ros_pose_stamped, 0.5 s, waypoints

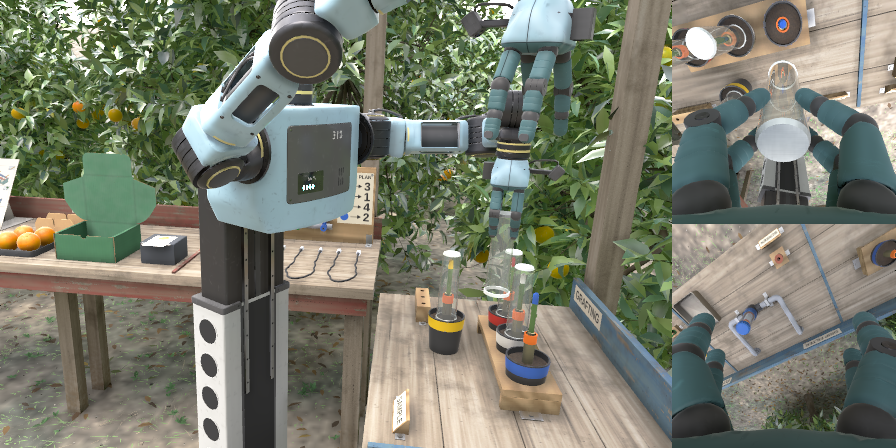R 557 -174 555, 0 0 -100, 0 100 0, 112, tips 19 -66 131, 19 66 131, -19 66 131, -19 -66 131. L 431 168 342, 0 0 -100, 29 -96 0, 20, tips 19 17 131, 19 -19 131, -19 -20 131, -19 19 131. Base. Camera 744 -789 592, -58 78 -25, 80 60 3
right_pose: {position: {x: 0.5574, y: -0.1736, z: 0.5552}, orientation: {x: 0.000, y: -1.000, z: 0.001, w: 0.001}}
right_gripper: {position: 0.1117}
right_thumb: {thumb_x: 0.0186, thumb_y: -0.0659, thumb_z: 0.1311}
right_index: {index_x: 0.0186, index_y: 0.0657, index_z: 0.1312}
right_middle: {middle_x: -0.0186, middle_y: 0.0657, middle_z: 0.1312}
right_ring: {ring_x: -0.0186, ring_y: -0.0657, ring_z: 0.1312}
left_pose: {position: {x: 0.4305, y: 0.1684, z: 0.3420}, orientation: {x: 0.989, y: 0.146, z: -0.001, w: 0.001}}
left_gripper: {position: 0.0196}
left_thumb: {thumb_x: 0.0191, thumb_y: 0.0166, thumb_z: 0.1310}
left_index: {index_x: 0.0186, index_y: -0.0191, index_z: 0.1313}
left_middle: {middle_x: -0.0186, middle_y: -0.0196, middle_z: 0.1312}
left_ring: {ring_x: -0.0186, ring_y: 0.0185, ring_z: 0.1315}
base: {forward: 0.0000, left: 0.0000, turn_left: 0.000}

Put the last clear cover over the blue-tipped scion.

right_pose: {position: {x: 0.5576, y: -0.1738, z: 0.5552}, orientation: {x: 0.000, y: -1.000, z: 0.001, w: 0.001}}
left_pose: {position: {x: 0.4986, y: 0.1918, z: 0.3700}, orientation: {x: 0.989, y: 0.146, z: 0.001, w: 0.000}}
left_gripper: {position: 0.0046}
left_thumb: {thumb_x: 0.0186, thumb_y: 0.0113, thumb_z: 0.1297}
left_index: {index_x: 0.0186, index_y: -0.0124, index_z: 0.1293}
left_middle: {middle_x: -0.0186, middle_y: -0.0127, middle_z: 0.1294}
left_ring: {ring_x: -0.0186, ring_y: 0.0116, ring_z: 0.1293}
base: {forward: -0.0001, left: -0.0001, turn_left: 0.000}
